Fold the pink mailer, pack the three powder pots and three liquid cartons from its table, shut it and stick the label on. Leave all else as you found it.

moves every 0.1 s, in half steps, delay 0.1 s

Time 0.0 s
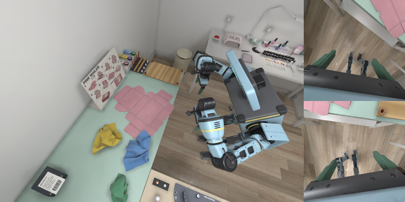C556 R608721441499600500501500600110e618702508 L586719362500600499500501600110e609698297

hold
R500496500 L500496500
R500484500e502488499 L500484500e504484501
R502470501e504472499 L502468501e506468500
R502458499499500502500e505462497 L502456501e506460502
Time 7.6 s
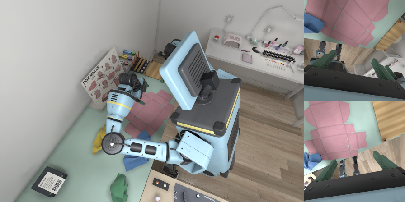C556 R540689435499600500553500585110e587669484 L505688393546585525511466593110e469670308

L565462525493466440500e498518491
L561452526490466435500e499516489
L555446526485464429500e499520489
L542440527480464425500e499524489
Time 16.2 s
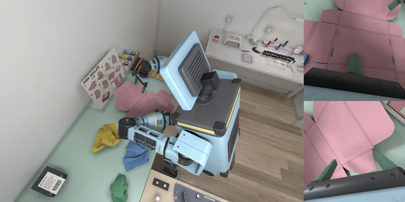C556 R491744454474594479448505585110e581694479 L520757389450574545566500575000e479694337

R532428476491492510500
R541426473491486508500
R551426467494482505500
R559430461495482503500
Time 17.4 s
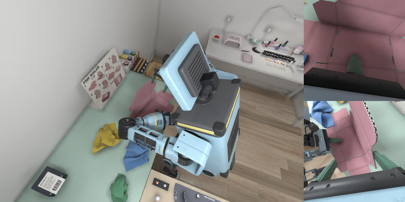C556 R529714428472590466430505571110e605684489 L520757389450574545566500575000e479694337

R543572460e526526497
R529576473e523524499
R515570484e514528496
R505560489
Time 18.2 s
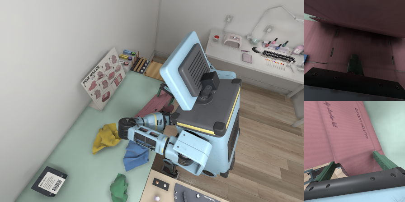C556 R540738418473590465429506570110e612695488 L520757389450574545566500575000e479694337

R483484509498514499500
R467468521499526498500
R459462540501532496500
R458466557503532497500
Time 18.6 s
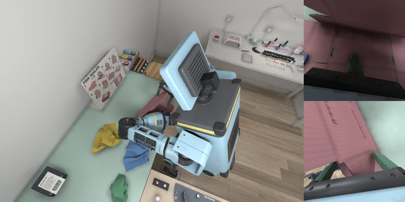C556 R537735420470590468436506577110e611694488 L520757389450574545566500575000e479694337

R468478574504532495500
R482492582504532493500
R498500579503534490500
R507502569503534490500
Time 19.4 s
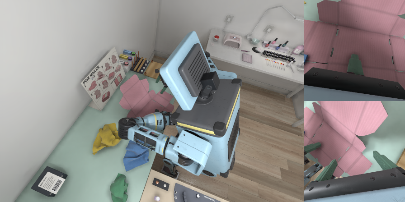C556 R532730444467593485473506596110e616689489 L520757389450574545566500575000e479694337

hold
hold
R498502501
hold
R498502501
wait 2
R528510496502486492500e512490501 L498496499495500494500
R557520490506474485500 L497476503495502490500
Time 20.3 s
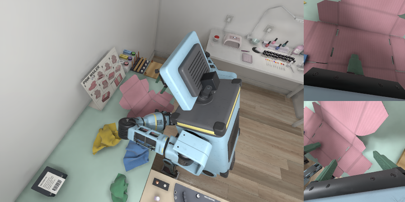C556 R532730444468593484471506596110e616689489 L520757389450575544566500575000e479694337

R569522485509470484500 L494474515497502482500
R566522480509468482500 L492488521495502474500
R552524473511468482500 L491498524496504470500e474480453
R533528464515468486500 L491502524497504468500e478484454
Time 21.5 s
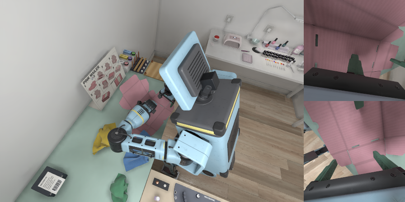C556 R546746421496600504425494566110e590696482 L515754403509592539560463571000e471687318

L491508522498502472500
L494516519499502475500
L497522510498502485500e503516503
L499522504e503508505
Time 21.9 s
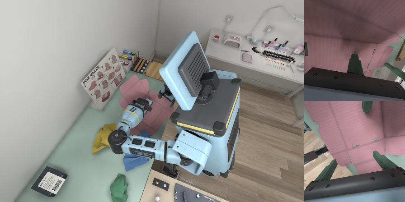C556 R546746421496600503425494566110e590696482 L513756408528588538552453571000e471690317

R500500500 L500514500
hold
L501506498
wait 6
L500506523
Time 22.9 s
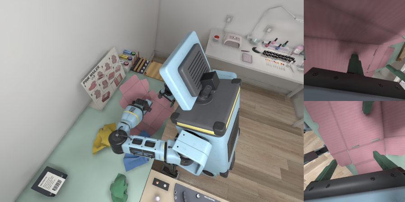C556 R546746421496600503425495566110e590696482 L513758408529588538553453571000e471691317

L500508548
L500510563
R501500502 L498508562
L500508558
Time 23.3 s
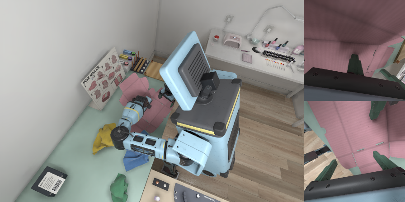C556 R546746421496600503425494566110e590696482 L513758416529588537553453571000e474692324

L499508552
L501508534
L499508518e508502517
R498500499 Le502498507
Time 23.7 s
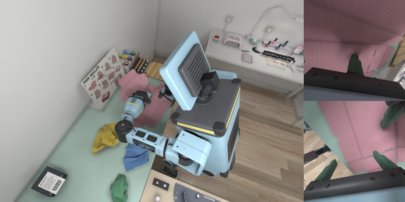C556 R546746421496600503426494566110e590696483 L512758426529588537553453571000e477694333

hold
hold
hold
R499520504500498500500 L501512498
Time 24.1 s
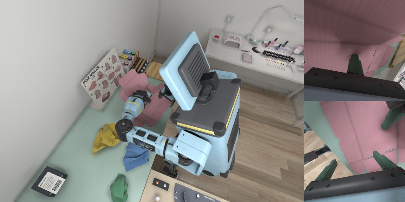C556 R546746421496600503425494566110e590697482 L512758427528588537553453571000e477693334

R500542506 L501518496
R500550508500498500500 L501522496
R498546508500498500500 L501528496
R498538506e507510498
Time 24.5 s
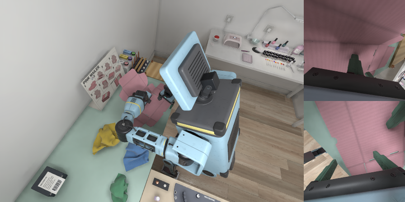C556 R546754422496600504425494565110e592700482 L512759427528588538553452570000e477693334

R499530504
R499516502
hold
hold
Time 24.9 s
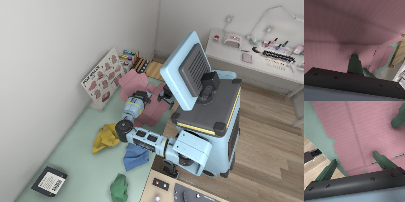C556 R546758422497600503424496565110e593701482 L512759427528588539553452570000e477694334

hold
R491506510
R485502516
R480500519503500503500
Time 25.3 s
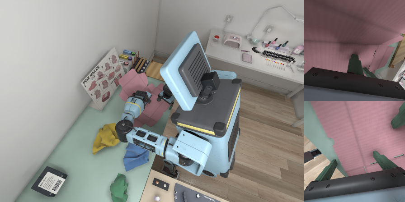C556 R545758423498600502424497565110e593701482 L512759427528588539553452570000e477694333

R482502518
R488502511
hold
hold
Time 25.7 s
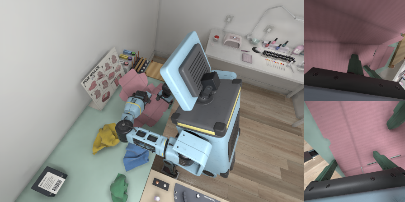C556 R543758424498600502424497565110e593701482 L512759427528588539553452570000e477694333

R489498509492498514500 L502526494
R489494509479496523500
R488492507476492526500
R485488502479486527500
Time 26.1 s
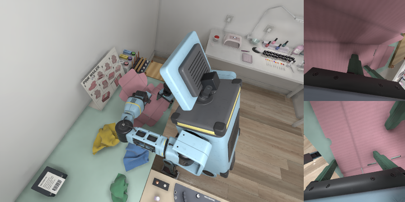C556 R543758425489599491422497563110e600700484 L512759427528588539552452570000e477694333

R484486497486478521500
R485486495492476514500
R488490499496484507500
R491494504499494504500
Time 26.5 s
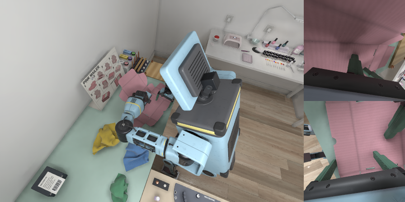C556 R542756423480596479414493551110e609699486 L512759427528588539552452570000e477694333

hold
hold
R490480507501500511500
R486460511501502519500
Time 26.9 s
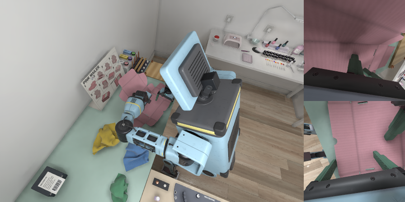C556 R541755423479595478413492550110e609699486 L512759427528588539552452570000e477694333

R482450518498506520500
R474448524495508517500
R463452533491510516500e525474507
R454460543489514516500e525476507
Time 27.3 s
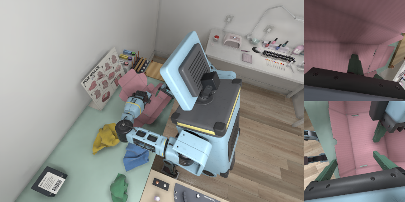C556 R539745426467591476417484553110e615696488 L512759427528588539552452570000e477694333

R450476550490518512500e516488503
R451492552493518508500e508496500
R455506547494518505500
R460516538498514501500
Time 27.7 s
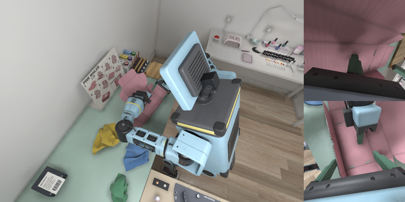C556 R529741435458587474425482564110e618692489 L512759427528588539552452570000e477694333

R466524530499506498500
R470526523
R481518515500500500500
R498504506500502500500
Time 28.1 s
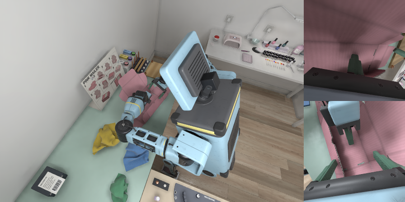C556 R523745441458587474428485568110e615694488 L512759427528588539552452570000e477694333

R538492499504510495500
R575488499507518490500
R594500515508518488500
R594518534504514487500
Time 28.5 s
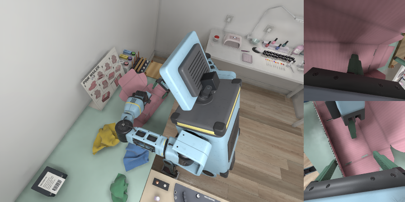C556 R533743441460590481433486573110e620693489 L512759427528588539552452570000e477694333

R572536552500512485500
R538542563496514484500
R482534561494518486500e482500503
R436522548495522490500
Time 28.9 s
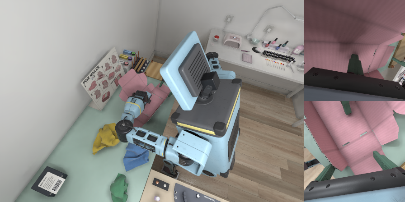C556 R546751452468593484441494580110e634689488 L512759427528588539553452570000e477694333

R415512504497528497500
R424512461500534500500
R465512427502534501500
R501512417502532501500
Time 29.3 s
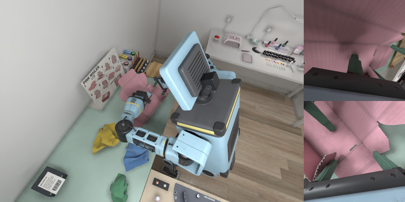C556 R530753450468594489459497591110e619694488 L512759427528588539553452570000e477694333

R510508445499520502500
R504504480
hold
hold
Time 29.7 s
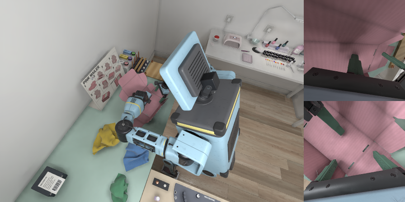C556 R532755441466594493470497595110e614698487 L512759427528588539553452570000e477694333

R497498532495498496460
R498494564489496495460
R510492559478496491460
R522494538470498489460
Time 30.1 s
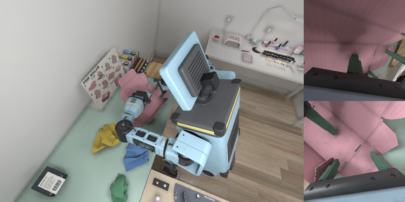C556 R532754449469594487469503595087e617696488 L512759427528588539553452570000e477694333

R520494545469498493460
R511496568471498500460
R497498587479500508460
R484498597485502514463
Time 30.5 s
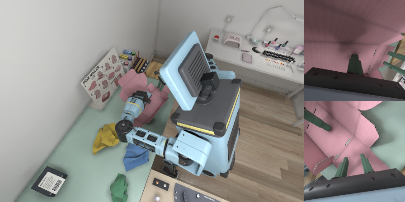C556 R535752461472590466468525591030e625693488 L512759427528588539553452570000e477694333

R460502588491502516500e487502500
R436504569493502517500
R425504528495500517500
R433506487499498516500
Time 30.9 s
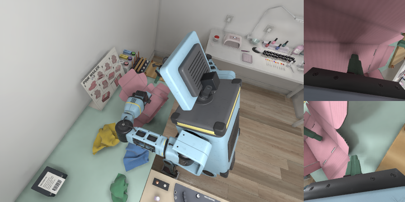C556 R525752478461583460466527590000e623694488 L512759427528588539553452570000e477694333

R472504452505498512500
R515502434508496509500
R540504426514494508500
R543506425518492511500
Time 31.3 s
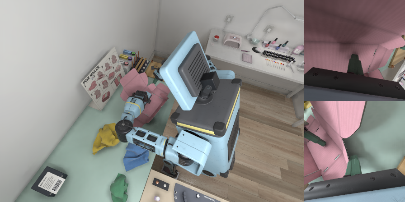C556 R522752468454580462461520590000e621697488 L512759427528588539553452570000e477694333

R528512412518486511500
R506514410520484510500e496506499
R477520414519482506500e458516500
R453514434517484505500e434524499
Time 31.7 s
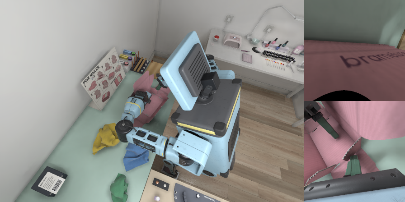C556 R527753451450581470452503588000e628695487 L512759427528588539553452570000e477694333

R438514457513484504500
R433510474514484502500
R470500466515482490500
R513492450517482478500 L501522490
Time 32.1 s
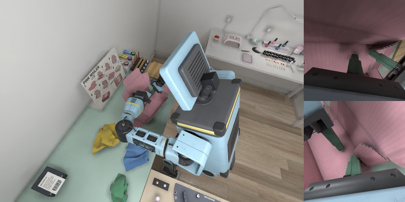C556 R515755442453584473441493581000e612701486 L512759427528588539553452570000e477694333

R522496454519482472500 L493500469496498499500
R510504467519480472500 L481478442498496499500
R499506475518478474500 L457476425503496497500e468480418
R495506476519478477500 L440480420508498494500
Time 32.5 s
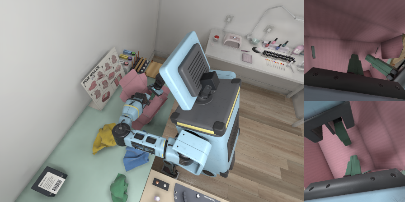C556 R518755433474595480429495570000e599700484 L509756419528587539551452571000e474692327

R496508478520478475500 L435490414509500492500
R495512480517480476500 L435494416509500492500
R498524487510488486500 L429496423510500493500e495504396
R501536496504496495500 L423496429512502493500e503504405
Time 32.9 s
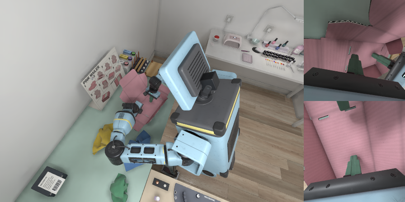C556 R517757428493599491419500558000e583698479 L495754401532583546547444568000e470692304

R502530501 L414496446516502494500e509512421
L403500467518500495500e510518445
L401504498518500495500e506522487
L411502528515500498500
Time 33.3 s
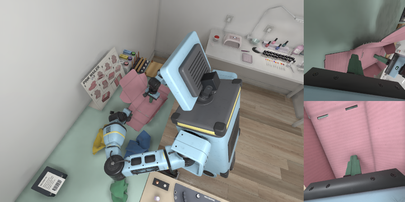C556 R517757428494599492418499558000e581698478 L476753390535575556545434560000e471694287

L446504555508500500500
R502530501 L487506567503500503500
L533504543502500507500
L567502507503500511500
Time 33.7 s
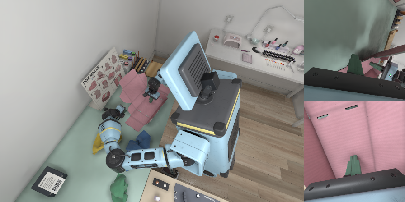C556 R517757428494599492418499558000e581698478 L468753401535572560546431556000e471698296

L579504486505498518500e497478462
L582504484505498524500
R502530501 L587512496501498525500
L587516517497498524500
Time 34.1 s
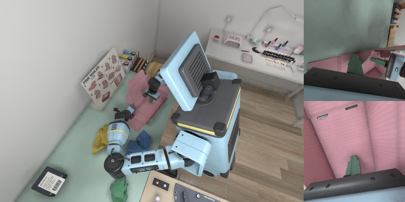C556 R517757428494600493418499558000e581698478 L483752398522574563556437554000e471694289

L571518544492496519500
L547512562489496516500
L520512575488496511500
L498510577490496507500
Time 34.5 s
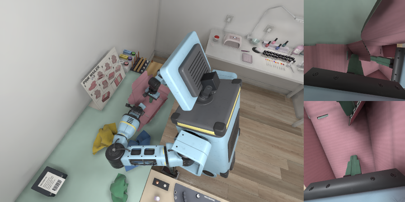C556 R517757428494600492418499558000e581698478 L497755408511580559562448559000e470694301

L492508550493498504500
hold
hold
L498502501
